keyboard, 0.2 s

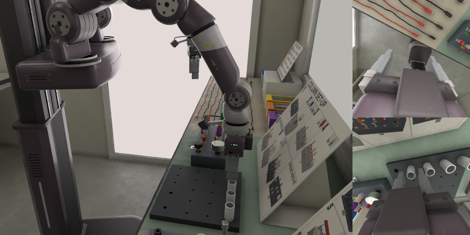R 155 455 704, 0 100 0, -23 0 -97, 38. L 75 313 1265, 0 100 0, 6 0 -100, 94. Base. Camera 1297, 0 38 92, 100 1 0

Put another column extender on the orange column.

R> f9 q1
